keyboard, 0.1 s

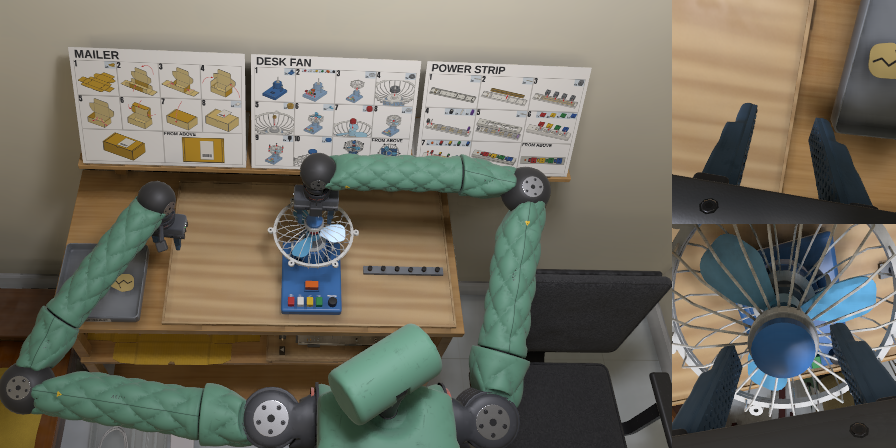R 52 1514 963, 0 100 0, 100 0 -1, 66. L -327 1564 898, 0 100 0, -100 0 8, 40. Camera 1762, 6 85 53, 100 -7 0

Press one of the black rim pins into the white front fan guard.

R> r6
